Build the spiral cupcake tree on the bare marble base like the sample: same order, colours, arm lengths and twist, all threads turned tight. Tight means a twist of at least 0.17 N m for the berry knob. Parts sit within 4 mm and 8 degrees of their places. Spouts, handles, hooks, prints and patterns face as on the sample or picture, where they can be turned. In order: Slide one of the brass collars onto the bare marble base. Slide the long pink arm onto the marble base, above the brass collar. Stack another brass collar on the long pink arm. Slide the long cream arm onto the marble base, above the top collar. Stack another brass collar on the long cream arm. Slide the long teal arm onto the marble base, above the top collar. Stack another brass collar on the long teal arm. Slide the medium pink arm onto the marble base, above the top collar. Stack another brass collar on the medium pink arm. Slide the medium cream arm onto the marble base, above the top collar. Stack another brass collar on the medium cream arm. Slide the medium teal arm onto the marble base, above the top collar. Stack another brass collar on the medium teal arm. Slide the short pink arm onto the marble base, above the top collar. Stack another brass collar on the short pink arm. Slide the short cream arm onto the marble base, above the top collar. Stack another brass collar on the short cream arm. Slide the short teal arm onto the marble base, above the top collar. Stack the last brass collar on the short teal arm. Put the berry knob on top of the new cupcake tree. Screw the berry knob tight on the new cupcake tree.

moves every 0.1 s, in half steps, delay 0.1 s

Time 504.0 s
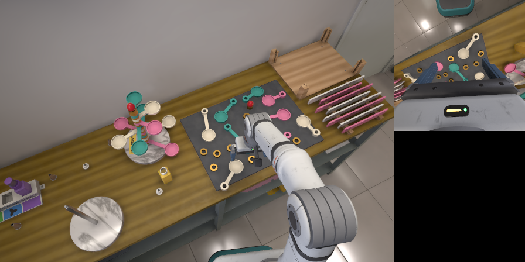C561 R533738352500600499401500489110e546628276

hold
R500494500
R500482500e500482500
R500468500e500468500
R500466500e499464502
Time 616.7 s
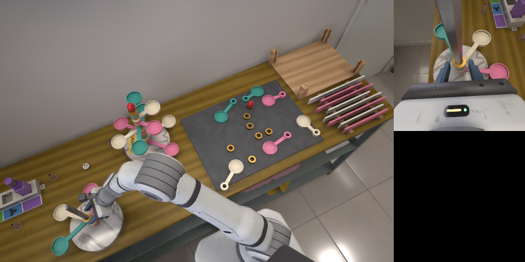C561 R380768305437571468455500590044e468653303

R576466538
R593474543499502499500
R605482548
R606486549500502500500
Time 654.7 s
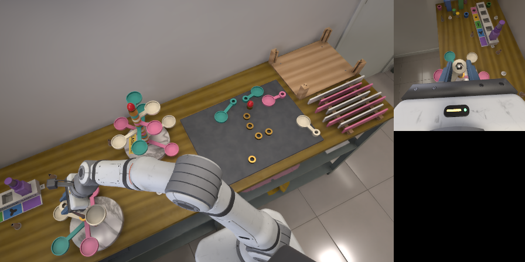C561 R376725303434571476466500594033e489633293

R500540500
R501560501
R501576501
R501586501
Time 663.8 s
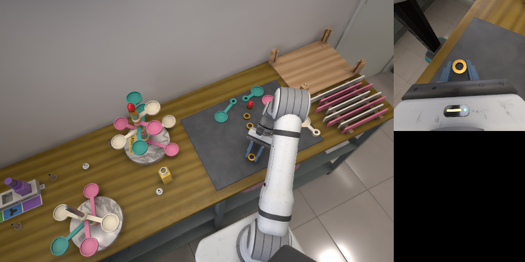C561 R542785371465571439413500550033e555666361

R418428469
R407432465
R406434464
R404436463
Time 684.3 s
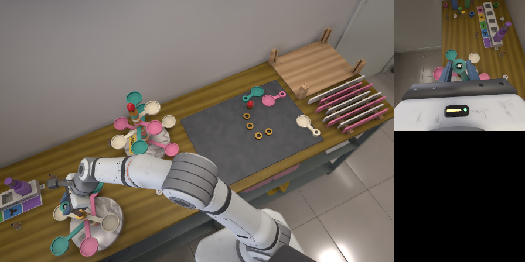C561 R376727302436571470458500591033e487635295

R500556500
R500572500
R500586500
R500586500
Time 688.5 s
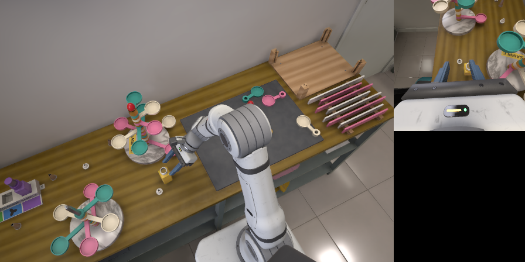C561 R458752348438570464450500586048e517633323

R601522558500496500500
R601522558500496500500
R599524557
R598524558
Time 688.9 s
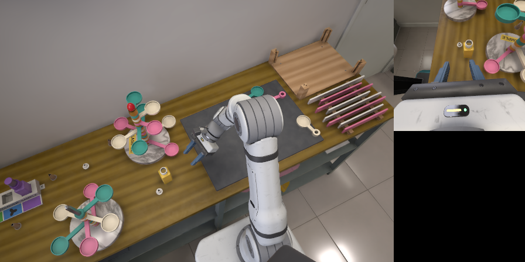C561 R476755358439570462447500585048e526636333

R599524557501498499500
R601526555501496499500
R599526557
R599528557
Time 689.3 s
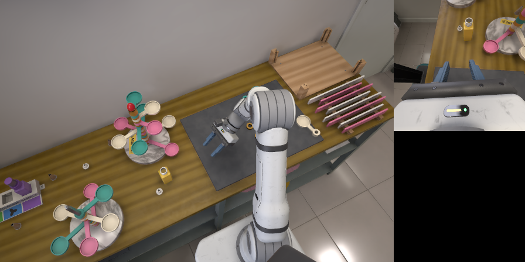C561 R498760371440570461446500584048e536642341

R599528557500498500500
R598528556
R598528556
R598530556500498497500
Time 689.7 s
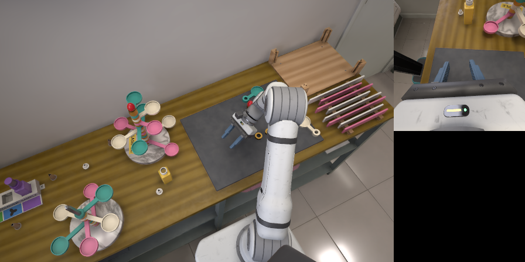C561 R518766382440570460444500583048e547650350

R598532556
R596536554
R595538553500498500500
R589542550
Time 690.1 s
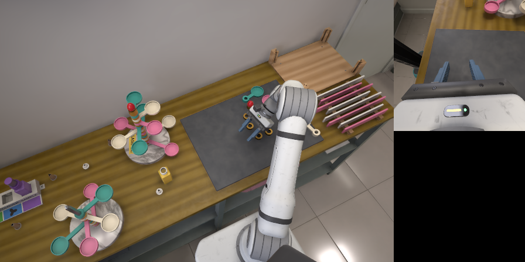C561 R537772393441570460444501583048e558661357

R579544547
R556546531
R529542515
R507532504
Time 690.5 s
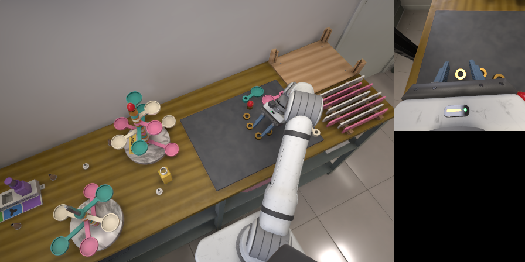C561 R553781402441570459443501582048e567675363

R499520501
R499510499
R500504500
hold
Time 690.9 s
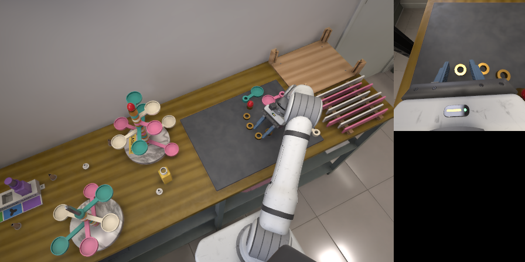C561 R554786403442570459443500582048e568679364

hold
hold
R500514500
R500528500
R500538500
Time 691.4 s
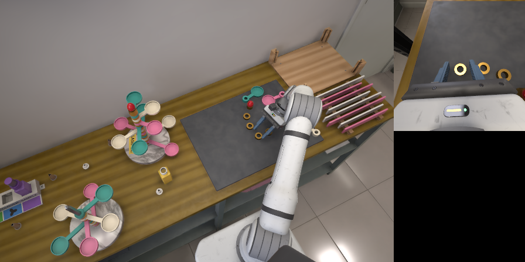C561 R554787403442570459443500582048e568679364

R500536500
R500528500
R500518500
R500508500
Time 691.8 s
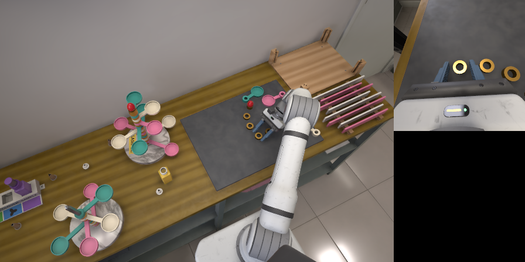C561 R554794403442570459443501582048e569684366

hold
hold
R500500500500500500479
hold
hold
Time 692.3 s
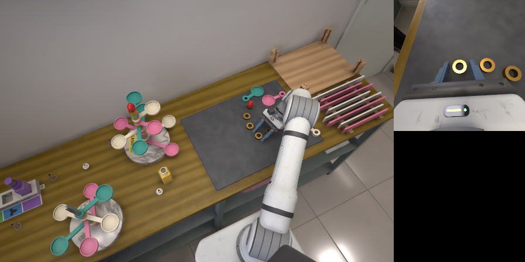C561 R554794403442570459443500582048e569685367

hold
hold
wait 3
R499478499
R497456497
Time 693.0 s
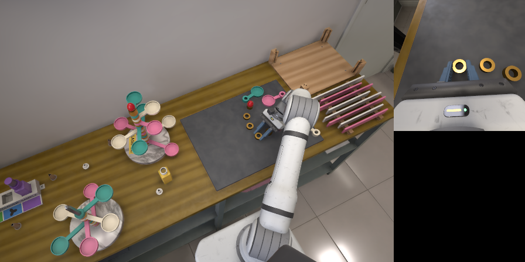C561 R554795403442570459443500582031e569685367

R484430491
R468422482
R442426466
R421438456
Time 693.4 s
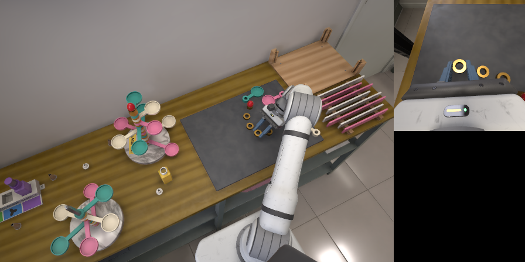C561 R552785402442570459443500582031e566675363

R407452448500498500500
R404460446
R402466444
R402468444
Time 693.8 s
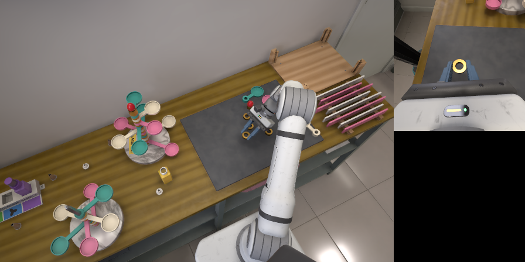C561 R534773392442571459442500582031e556660357

R402470444
R399470445
R399472445499498501500
R399472445
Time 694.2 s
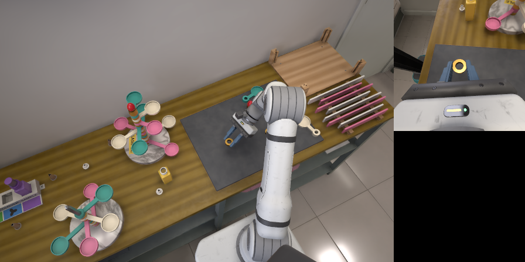C561 R514767380443571459442501582031e544650350

R402472444
R402470444
R402468444
R401468446
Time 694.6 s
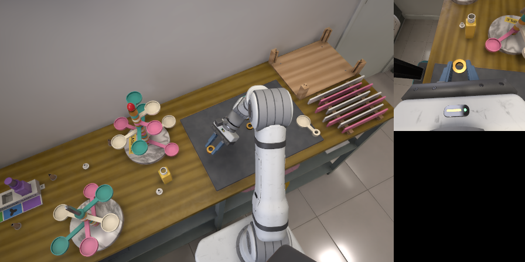C561 R497762370443571458441501581031e533643342

R401466446
R404464446
R404462446501498501500
R404460446
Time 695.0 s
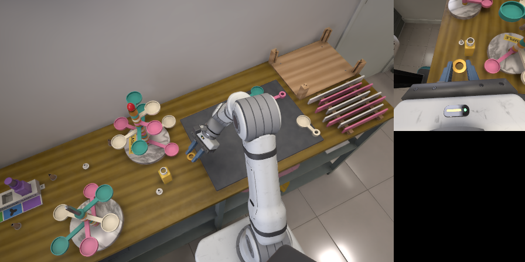C561 R475755358443571458441501581031e523637332

R402458447
R405458447
R407456448499500501500
R407452448
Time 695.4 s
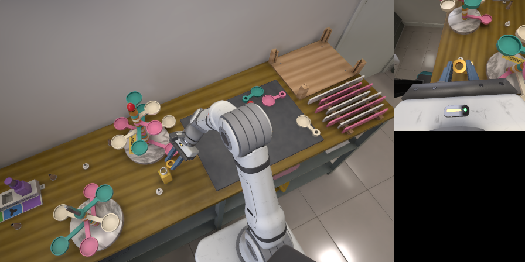C561 R456747347444571458441500580031e516632322

R405452450
R405450450
R407450448
R407448448
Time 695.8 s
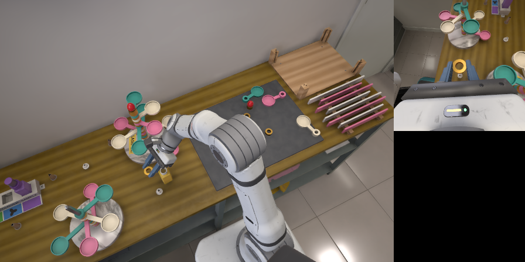C561 R437738337444571458440501580031e511629312

R408446450
R408446450
R408448450
R407450448
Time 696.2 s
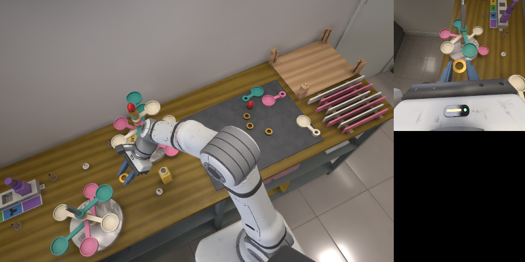C561 R418728327444571458440501580031e507628305

R407450448
R405452450
R407456448
R405464447
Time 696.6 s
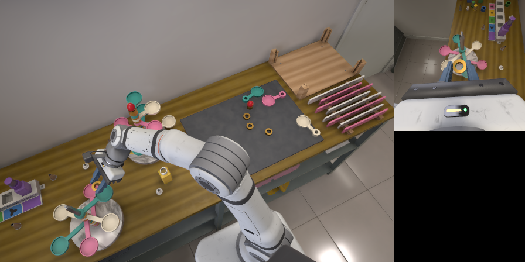C561 R400718316444571458440501580031e501629300

R405478447
R412498451
R439518464
R468532479
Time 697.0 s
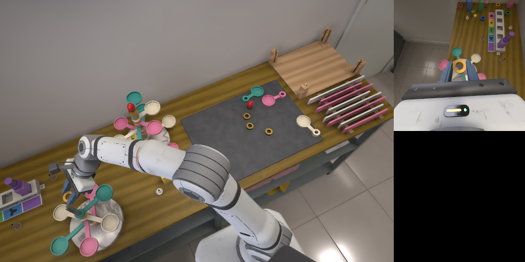C561 R381714306444571458440501580031e492633297

R488530492
R496522499
R499510499
hold
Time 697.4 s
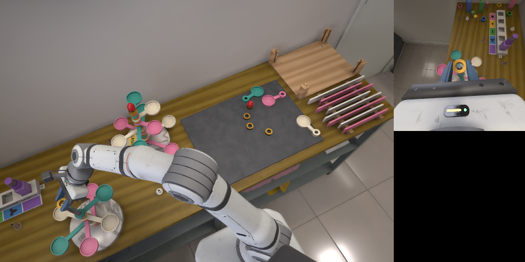C561 R376719303443571458440501580031e487636298

hold
hold
hold
R499510499
R497522497
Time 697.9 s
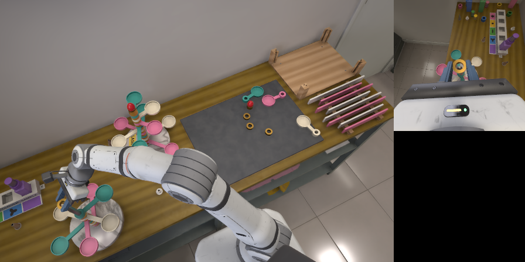C561 R376720303443571458440500580031e487636298

R497530497
R499530499
R501528499
R501528499
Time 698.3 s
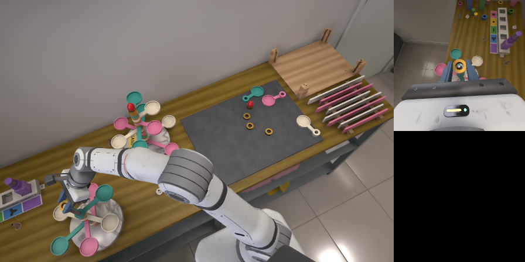C561 R376724303443571458440500580031e485637298

R500536500
R500548500
R500570500
R500582500
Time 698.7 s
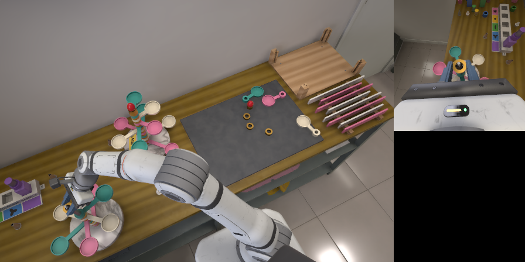C561 R376732302443571458440500580031e482640299

R500580500
R501562501
R501538501
R500522500
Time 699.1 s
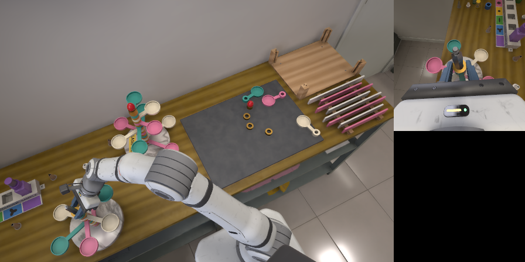C561 R376747302443571458441500580031e475645302

hold
hold
hold
R500502500500498500514
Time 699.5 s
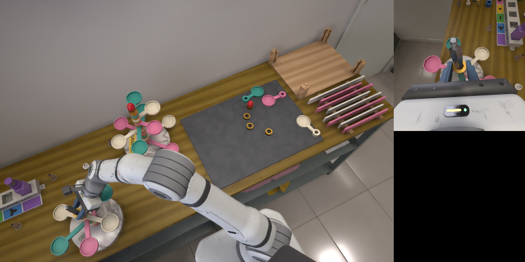C561 R376749303443570458441500580031e474647302

hold
hold
hold
hold
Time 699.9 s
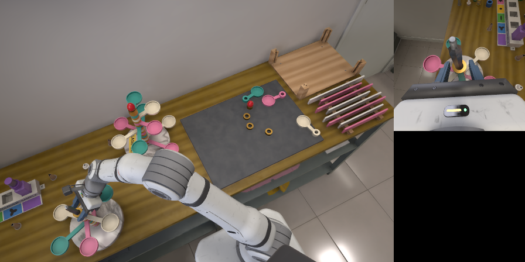C561 R376750303443570457440500580045e474647303

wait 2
R515488511
R532476521
R550466534
R559464539500498500503
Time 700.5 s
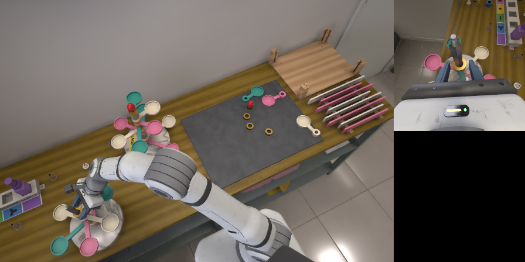C561 R378748304443570457440500580045e476645303

R577472543500490500500
R597484541501482499500
R613496539500476497500
R615504536499472499500
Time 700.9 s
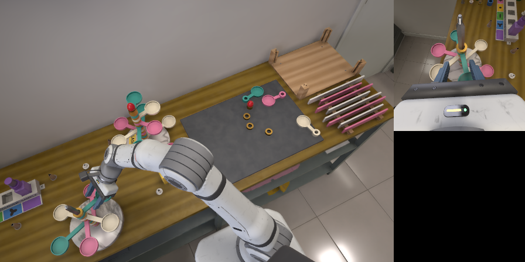C561 R393742312446570454435500576048e486639306

R617514535500468500500
R618518533500466500500
R619520532501464499500
R618522533500462497500
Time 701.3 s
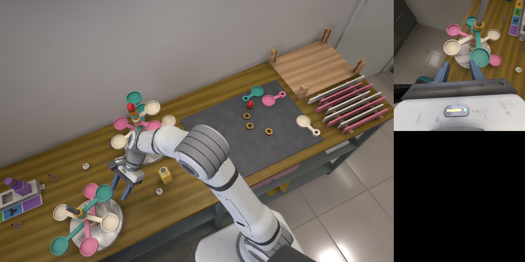C561 R416744320456570444421500562048e494636312

R618524533499462499500
R618524536499462499500
R618524536500462500500
R620526537501462499500
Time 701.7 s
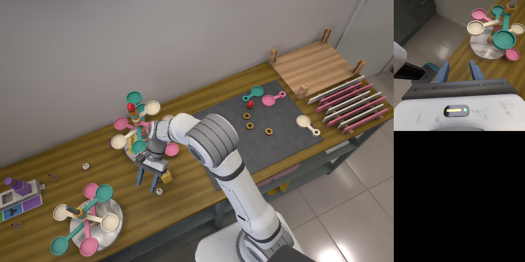C561 R440748326471570435409500540048e499637320

R618528539501462499500
R617526543501462499500
R616526545501460499500
R616524547501460499500
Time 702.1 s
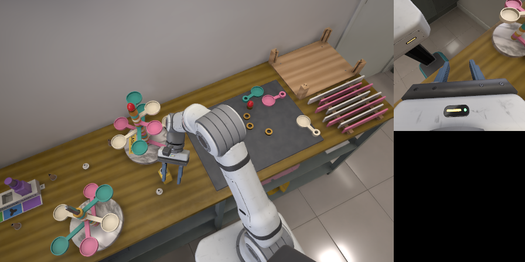C561 R460752333486570430402500519048e504640327

R613524550500460497500
R612524555499460499500
R611524559500460500500
R610522563501460499500
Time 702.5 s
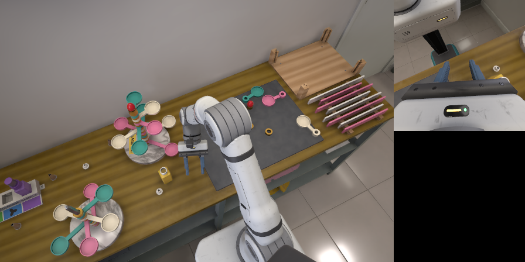C561 R485757344507570429401500490048e508643335

R607520566501460499500
R604520569501460499500
R602518575501462499500
R601518579501462499500
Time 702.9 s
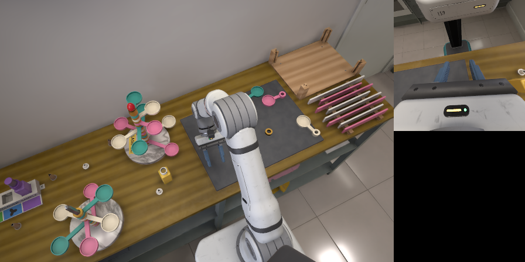C561 R506761357525570433407499464048e513647342

R597516584501462499500
R594516587500460500500
R591512590500460500500
R590512591501460499500
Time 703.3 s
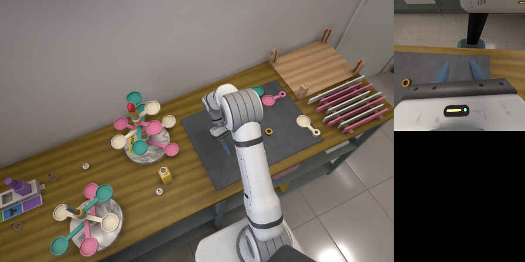C561 R526764372541570442418499442048e519652349

R587512594501462499500
R585510597503462500500
R583508599503462500500
R582506600501462499500
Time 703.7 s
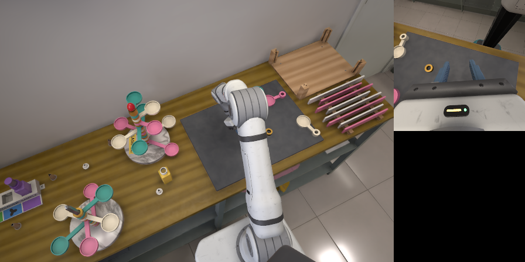C561 R543767391554570454435499424048e524658355

R578508602501462499500
R575508605500464500500
R575508605500464500500
R574508604503464500500
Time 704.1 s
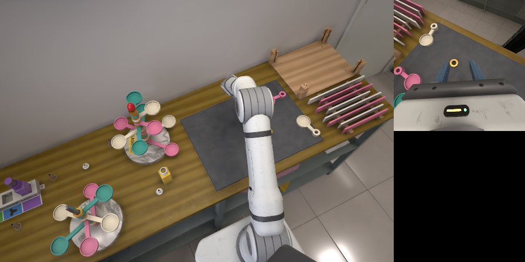C561 R559768410563570468456499410048e530664360

R571508607503462500500
R571508607503462500500
R570512608501464499500
R570516608501464499500
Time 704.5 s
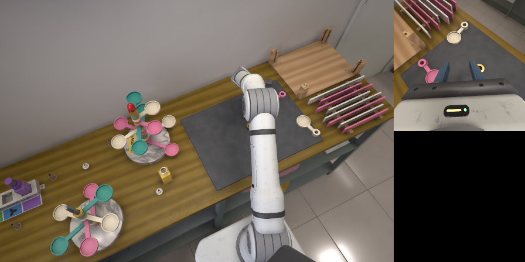C561 R573769431569571484479499402048e536672365

R567520608501464499500
R564524606501464501500
R559536599501468501500
R551546586503472500500
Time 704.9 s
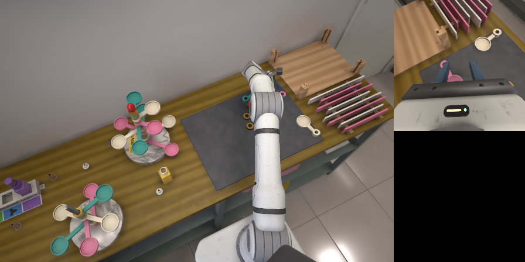C561 R585772449571571498499499400048e543684371

R533554559501480499500
R513550530
R502538510
R500524503503498500500
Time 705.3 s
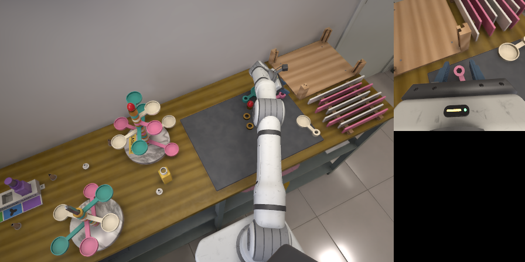C561 R594781463570571510515499401048e547699375

hold
hold
hold
R499516501
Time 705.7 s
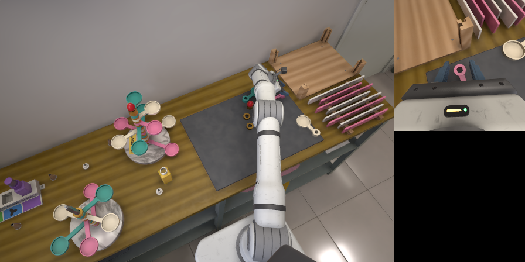C561 R594785464570571511516500401048e547701375

R497530503
R497542500
R499536501
R499528499
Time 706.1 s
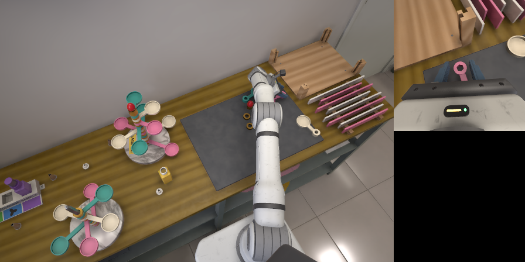C561 R594791464570571511516500401048e547705376

R500518500
hold
hold
hold
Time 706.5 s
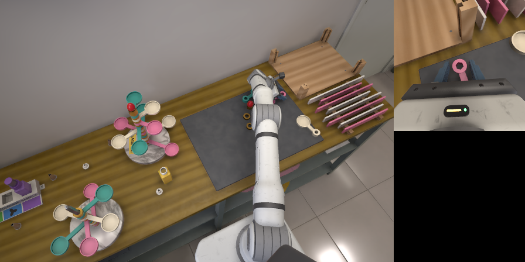C561 R594795464570571511516500401048e547708376

R500500500500500500481
hold
hold
hold
hold
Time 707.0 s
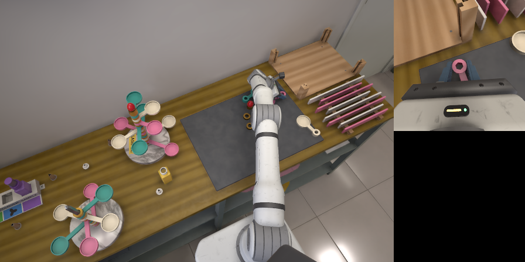C561 R594795464570571511516500401034e547708376

hold
R500498500500500500495
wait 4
R501478499
R497454497
R485428487499504501500
R467420473499508501500
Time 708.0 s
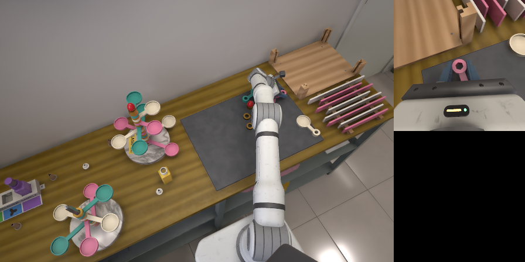C561 R594791464570571511516500401033e547705376

R444420458499514504500
R426430442499518504500
R416442432499520504500
R410450430499522504500
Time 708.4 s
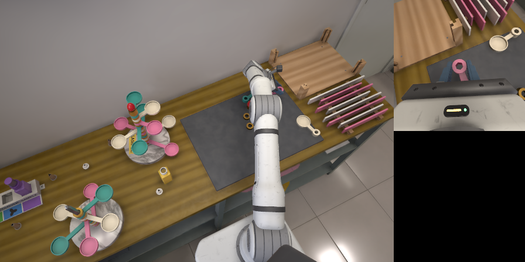C561 R584776457569572506508500400033e542688372

R408456429500524506500
R407458427500524506500
R405462426499524504500
R404464427497524506500
